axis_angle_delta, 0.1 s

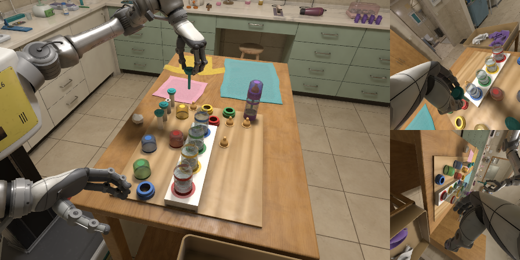R 619 -149 1052, 90 10 -42, -18 97 -16, 78, tips 11 4 134, 25 98 136, 6 98 135, -11 99 131. L 600 363 1132, -1 -1 -100, -95 30 1, 32, tips 14 -25 134, 25 -73 135, 7 -73 135, -11 -46 60. Base. Camera 858 -358 1499, -24 73 -64, 94 33 2

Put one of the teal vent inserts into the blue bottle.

right position: 0.0 0.0 0.0; rotation: 0.73 -0.04 0.68 0.1; gripper: 7.8; thumb: 0.0 0.0 0.0; index: 0.0 -0.1 0.0; middle: 0.0 -0.1 0.0; ring: 0.0 0.0 0.0
left position: 4.3 -2.5 0.7; rotation: 0.50 -0.86 0.12 0.5; gripper: 1.7; thumb: 0.0 -1.6 -0.4; index: -0.1 0.9 -0.2; middle: -0.1 0.8 -0.2; ring: 0.0 0.0 0.0
base: 0.0 0.0 0.0
